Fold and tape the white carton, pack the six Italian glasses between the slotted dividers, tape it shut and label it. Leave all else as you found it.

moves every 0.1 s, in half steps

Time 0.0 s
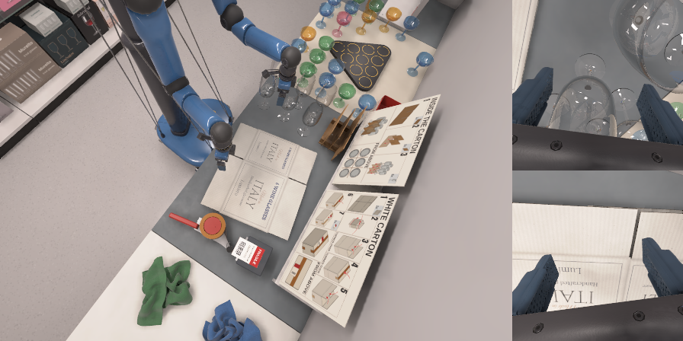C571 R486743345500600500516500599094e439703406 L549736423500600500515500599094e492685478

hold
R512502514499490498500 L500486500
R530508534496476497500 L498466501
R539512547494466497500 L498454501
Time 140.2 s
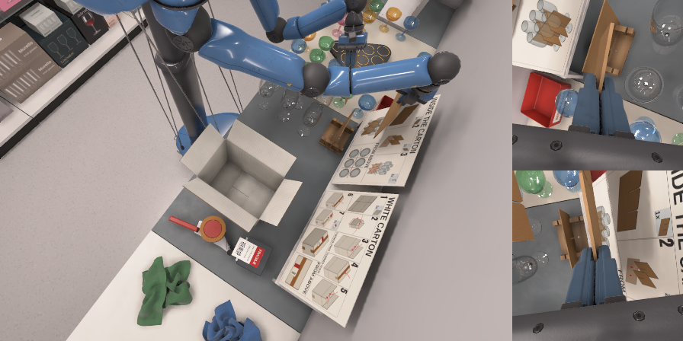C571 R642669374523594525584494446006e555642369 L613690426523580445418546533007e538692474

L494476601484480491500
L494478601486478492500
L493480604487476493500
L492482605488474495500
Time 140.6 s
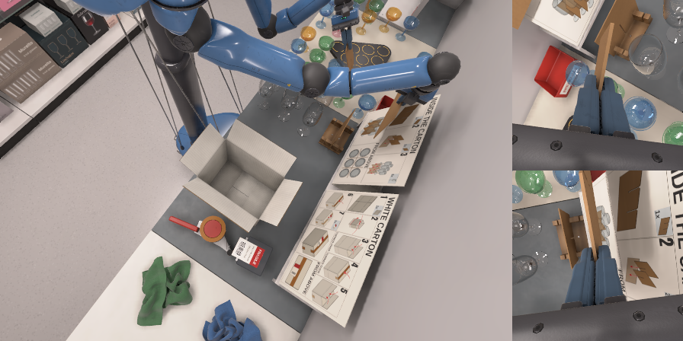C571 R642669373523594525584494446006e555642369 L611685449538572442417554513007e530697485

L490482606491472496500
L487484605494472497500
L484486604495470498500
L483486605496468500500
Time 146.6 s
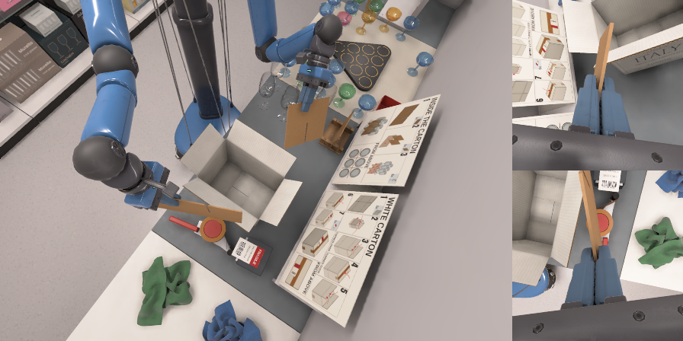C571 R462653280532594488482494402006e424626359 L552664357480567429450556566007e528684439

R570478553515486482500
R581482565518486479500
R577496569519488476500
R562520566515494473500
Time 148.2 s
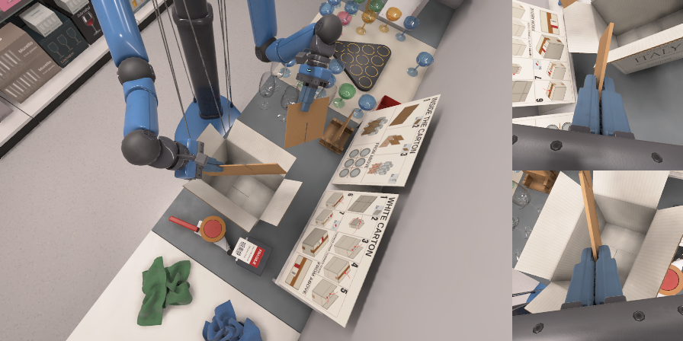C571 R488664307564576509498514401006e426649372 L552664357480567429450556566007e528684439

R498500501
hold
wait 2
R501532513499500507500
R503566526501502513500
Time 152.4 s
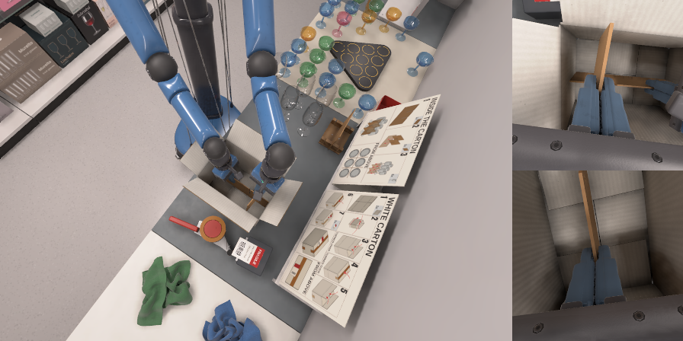C571 R497740320525595483444500417006e437667394 L520704297483596479421500562007e519653388

L511532491500488500500
L511532494499490498500
L505518497499494498500
L503506501500498500500
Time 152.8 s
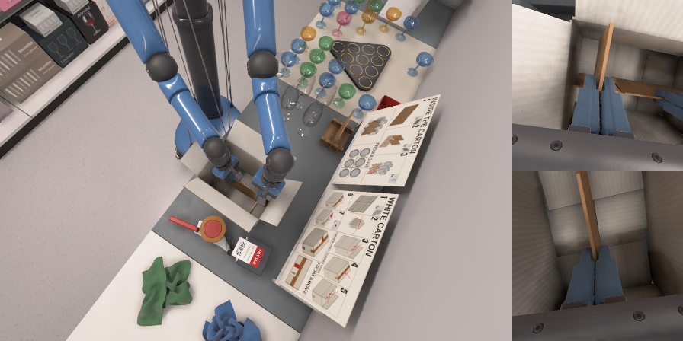C571 R497740320526595483444500417006e437667394 L522710295485596478417500556007e519653388

hold
hold
R500498500500500500510 L498498501
R500498500500500500506
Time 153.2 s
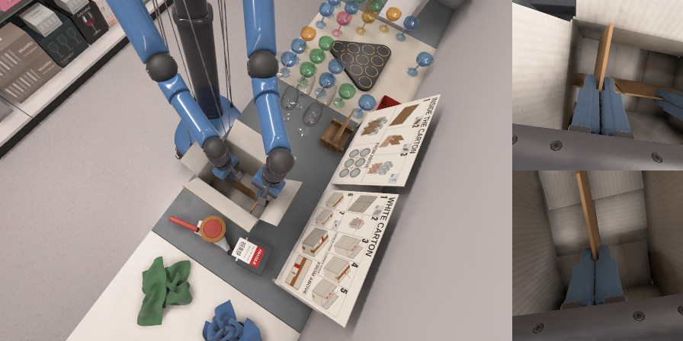C571 R497740320525595483444500417007e437667394 L522710295485596478417500556007e519652388

hold
hold
R499494503
R494462506
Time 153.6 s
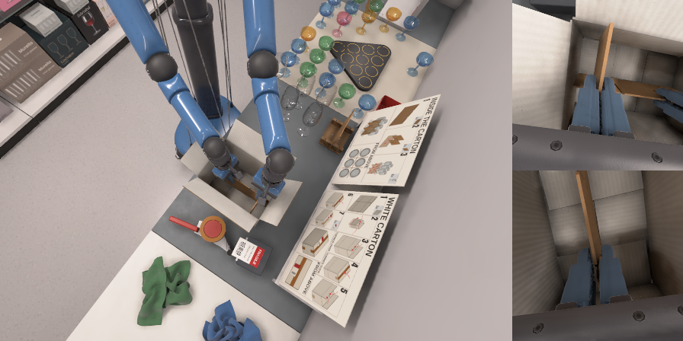C571 R496739321525595483444500417012e436667394 L522710295485596478417500556007e519652388

R488428507500500500504 L497502504
R472416504 L483520511
R459420500500500500509 L467538523
R448426497 L460546527
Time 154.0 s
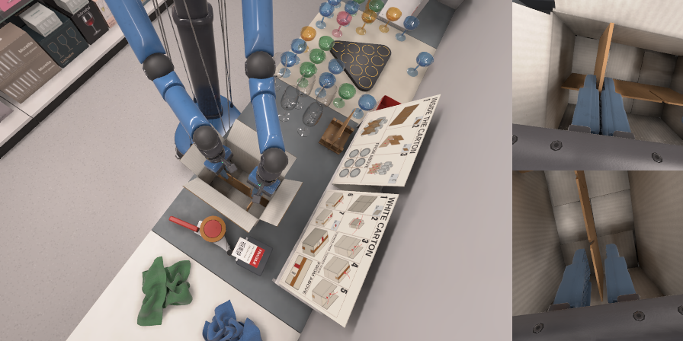C571 R490721321526595482444500417021e432671398 L517716299485596478417500556007e517656390

R445428496501498502504 L462544526
R444428494 L472528520
R444428494502500499505 L480512513
R443428495 L489506509
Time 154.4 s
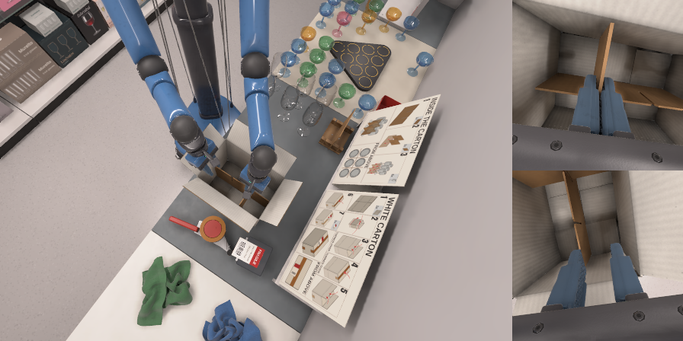C571 R477705320526595483444500417030e427673398 L511722302485596478417500556007e514662395

R447434495501500502500 L492506507
R467460498 L495512503
L498518501
L500512500
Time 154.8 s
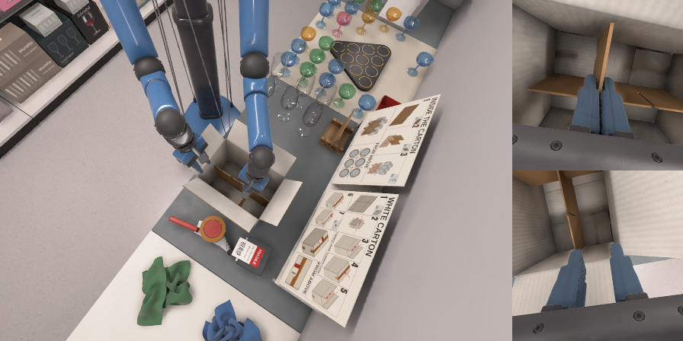C571 R472698319526595483444500417030e425672396 L510725303485596478417500556007e513662396

hold
R500498500 L501500502
hold
L500504500
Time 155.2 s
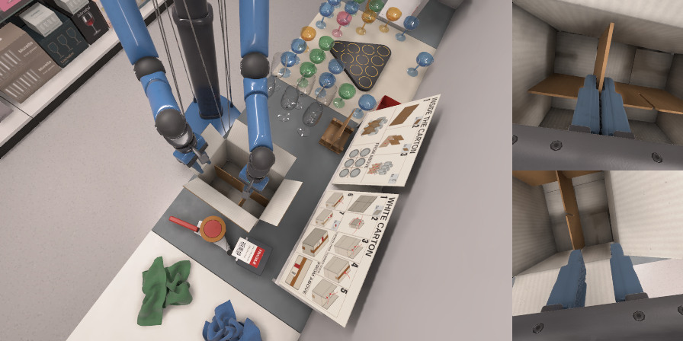C571 R472698319525595483444500417030e425672396 L510725303485596478417500556007e513662396

L500526500
L500550500
L500558500
L500554500
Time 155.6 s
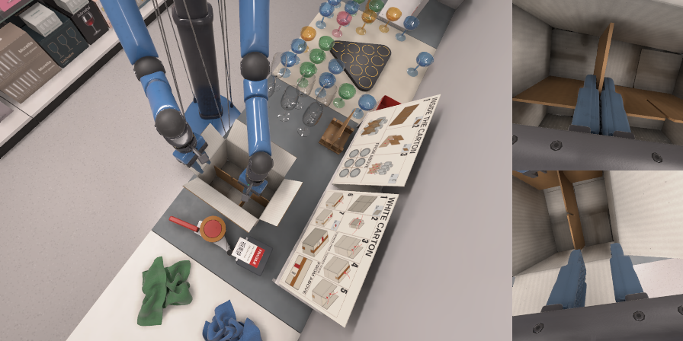C571 R472698319525595483444500417030e425672396 L510736303485596478417500556007e513660394

L500544500
L499532503
L498516501
L500504500
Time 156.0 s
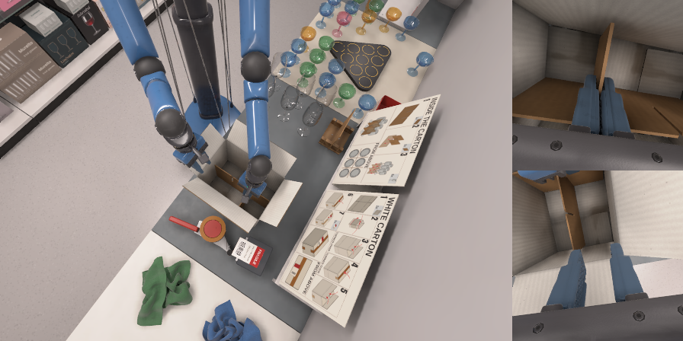C571 R472698319525595483444500417030e425672396 L510742303485596478417500556007e514657391

hold
hold
hold
hold
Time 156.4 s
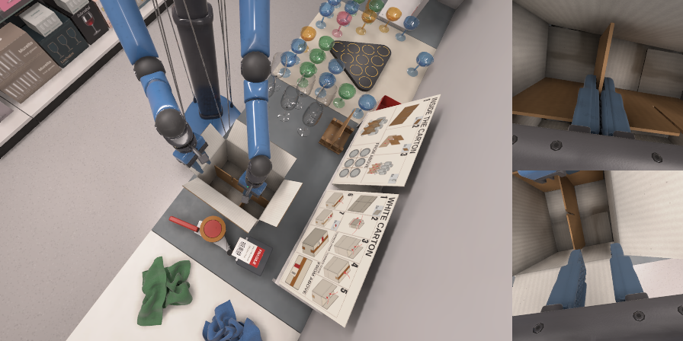C571 R472698319525595483444500417030e425672396 L510742303485596478417500556007e514657391

hold
L499502503500500500510
L499502503500500500508
hold
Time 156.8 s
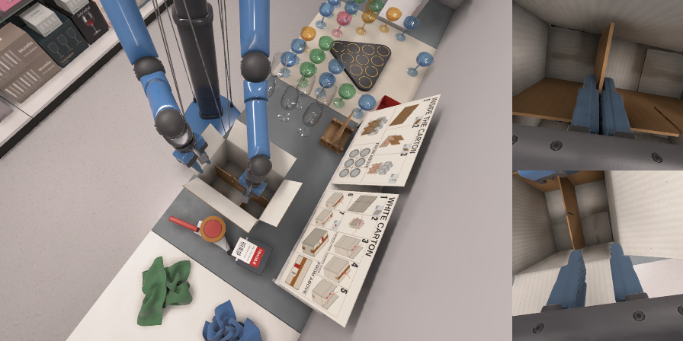C571 R472698319525595483444500417030e425672396 L510742303485596478417500556014e514657391

hold
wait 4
L500498500
hold
L499498498
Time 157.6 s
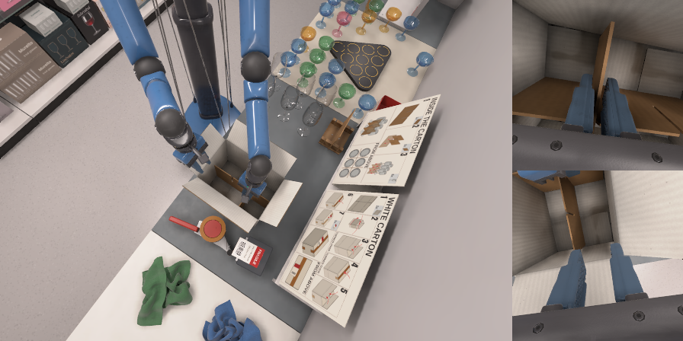C571 R472698319525595483444500417030e425672396 L510742303485596478417500556015e514657391

hold
hold
L500500500
hold
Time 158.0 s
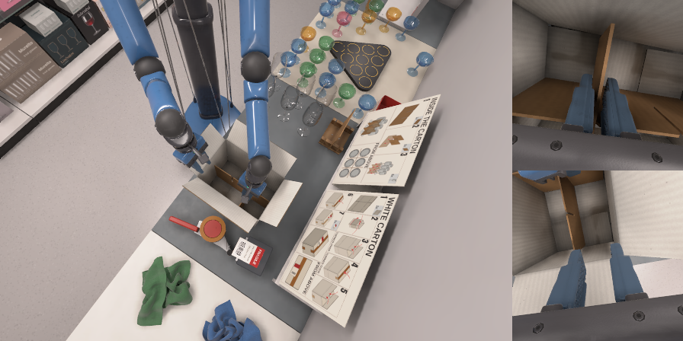C571 R472698319525595483444500417030e425672396 L510742303485596478417500556015e514657390

L500492500
L500462500
L498428501
L492408507
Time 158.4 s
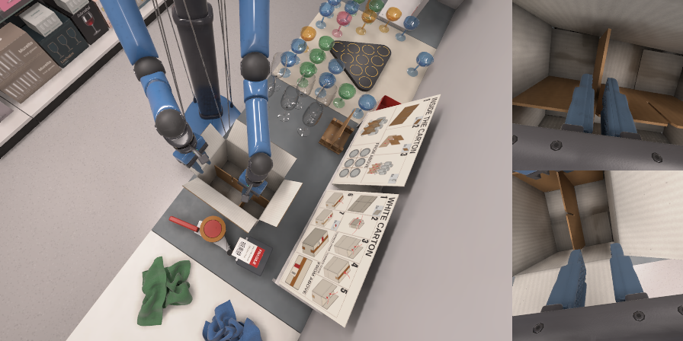C571 R472698319525595483444500417030e425672396 L510734303485596478417500556015e513661394

L484402513
L479400516
L476398515
L483398514
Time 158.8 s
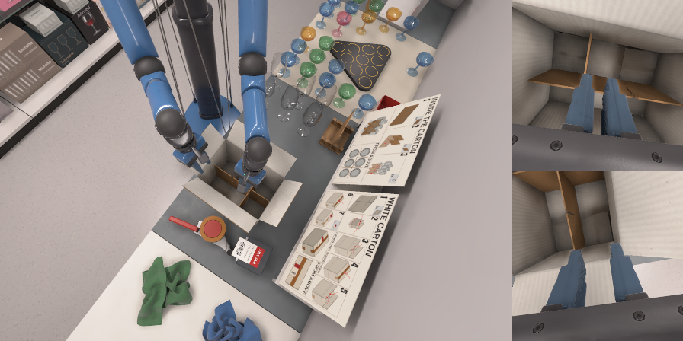C571 R472698319525595483444500417030e425672396 L506711306485596477417500556015e511665398

L499402514497502504503
L534416511494506510500
L569434512492510514508
L589450517489510513500
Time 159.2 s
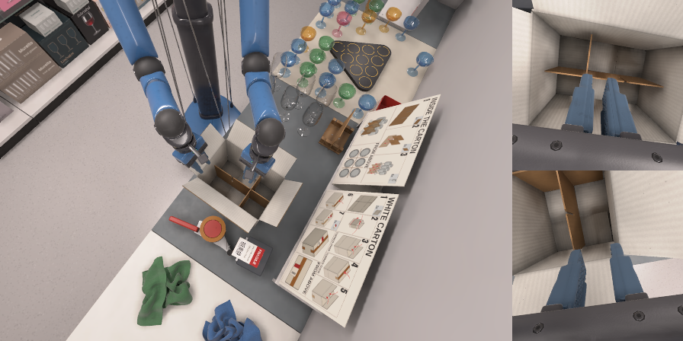C571 R471698319526595483444500417030e425672396 L513693309478594473419498559015e516665399

L593462524488508511500
L592472534491506509500
L591480541492502507500
L590490547491500505500
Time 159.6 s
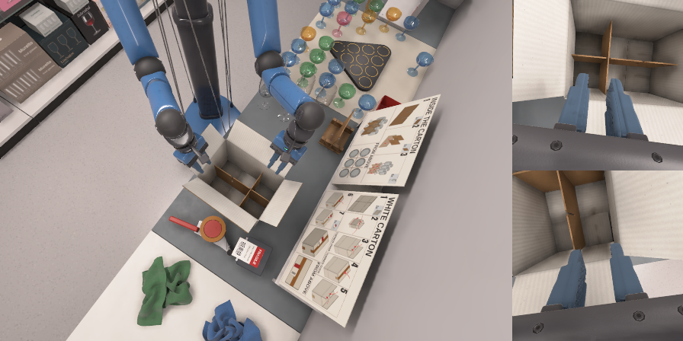C571 R472698319525595483444500417030e425672396 L533686316471590467422497562023e527667404

L589500554493498504500
L587510559496496502500
L586518560500494500500
L581524560499494498500
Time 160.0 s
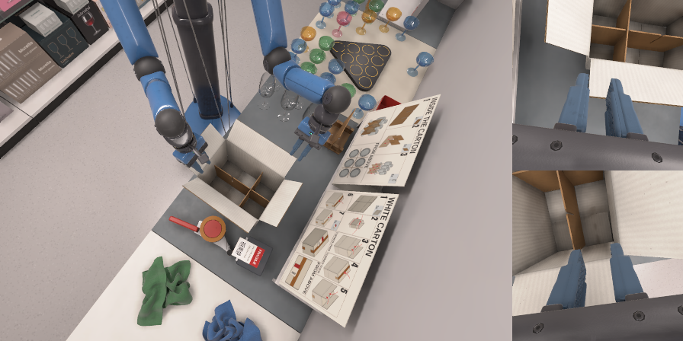C571 R472698319526595483444500417030e425672396 L553688328470588463420498560023e535671413

L579530564501494497500
L575534566503492496500
L573538567503492496500
L572542568504494495500
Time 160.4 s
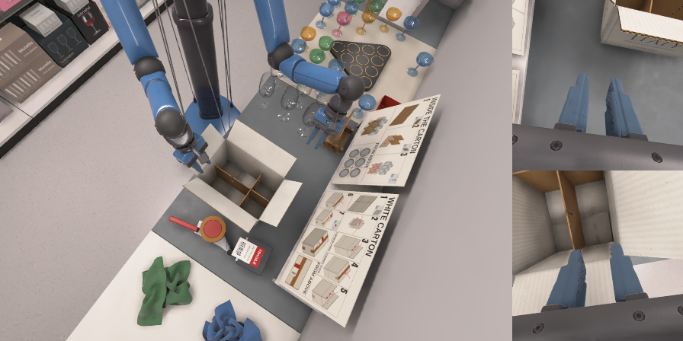C571 R472698319526595483444500417030e425672396 L570696343474589462417500556023e539675422

L570544569507494496500
L567546568507494496500
L565548569508494493500
L564550570510496492500
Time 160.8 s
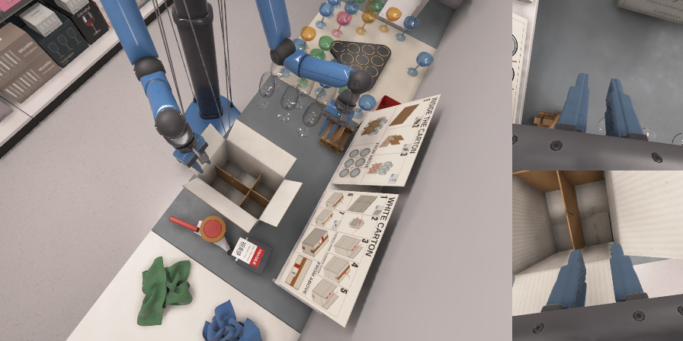C571 R472698319525595483444500417030e425672396 L585706358479591465415500552023e541677430

L562552571510498492500
L560550572510500492500
L559550575511502494500
L559552577511504494500
